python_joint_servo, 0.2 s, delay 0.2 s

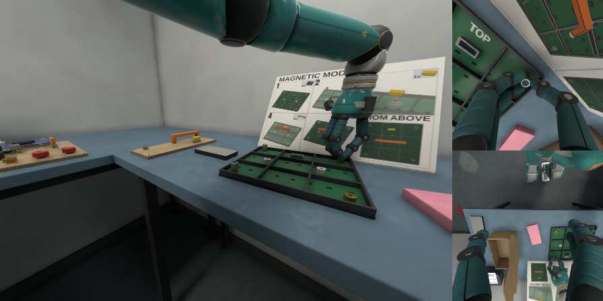R joints 144 77 -63 129 137 -101 2, 290 -150 1085, 0 0 -100, 0 100 0, 126, tips 0 -75 146, 12 74 147, -12 74 147. L joints 120 22 -85 41 -81 86 -6, 643 -2 833, 0 0 -100, 63 -78 0, 5, tips 0 12 145, 12 -11 146, -12 -11 147. Torso joints 371. Base. Head 33 16. Camera 172 50 941, 81 52 -27, 54 -84 0
right.servo_j([2.516, 1.340, -1.093, 2.248, 2.387, -1.767, 0.041])
right.gripper.move(0.126)
right.move_thumb(0.000, -0.075, 0.146)
right.move_index(0.012, 0.074, 0.147)
right.move_middle(-0.012, 0.074, 0.147)
left.servo_j([2.099, 0.389, -1.478, 0.724, -1.417, 1.497, -0.111])
left.gripper.move(0.005)
left.move_thumb(0.000, 0.012, 0.145)
left.move_index(0.012, -0.011, 0.146)
left.move_middle(-0.012, -0.011, 0.147)
torso.move(0.371)
base.move(0.000, 0.000, 0.000)
head.move(0.569, 0.273)

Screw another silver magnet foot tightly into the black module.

right.servo_j([2.515, 1.340, -1.093, 2.248, 2.386, -1.767, 0.040])
left.servo_j([2.089, 0.396, -1.450, 0.748, -1.445, 1.502, -0.989])
left.gripper.move(0.000)
left.move_thumb(0.000, 0.007, 0.143)
left.move_index(0.012, -0.008, 0.145)
left.move_middle(-0.012, -0.007, 0.145)
head.move(0.566, 0.272)
